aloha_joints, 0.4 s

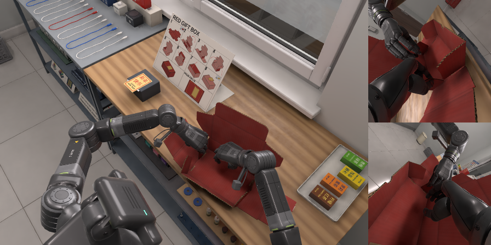R joints 71 26 -58 87 86 -65 -43, 546 -5 99, 22 14 -97, 1 99 14, 28, tips 14 25 124, 23 68 126, 4 67 126, -12 68 122, -28 70 109. L joints 71 41 -65 89 94 -57 -59, 559 116 59, 31 -9 -95, 0 100 -9, 0, tips 15 -42 122, 17 -54 123, 6 -45 63, -10 -43 55, -22 -42 51. Torso joints 232. Base. Camera -34 -258 1115, 50 38 -78, 60 -80 -1
[1.239, 0.723, -1.137, 1.554, 1.647, -0.997, -1.024, 0.00, 0.015, -0.042, 0.122, 0.017, -0.054, 0.123, 0.006, -0.045, 0.063, -0.010, -0.043, 0.055, -0.022, -0.042, 0.051, 1.245, 0.453, -1.021, 1.515, 1.495, -1.130, -0.759, 0.29, 0.014, 0.025, 0.124, 0.023, 0.068, 0.126, 0.004, 0.067, 0.126, -0.012, 0.068, 0.122, -0.028, 0.070, 0.109, 0.232, 0.000, 0.000, 0.000]

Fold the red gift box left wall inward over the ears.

[1.237, 0.718, -1.140, 1.545, 1.649, -1.000, -1.029, 0.00, 0.022, -0.067, 0.109, 0.022, -0.028, 0.108, 0.006, -0.044, 0.064, -0.010, -0.043, 0.056, -0.021, -0.041, 0.051, 1.274, 0.633, -1.023, 1.802, 1.333, -1.140, -0.676, 0.39, 0.015, 0.020, 0.124, 0.022, 0.073, 0.126, 0.004, 0.074, 0.125, -0.012, 0.074, 0.122, -0.028, 0.076, 0.109, 0.232, 0.000, 0.000, 0.000]
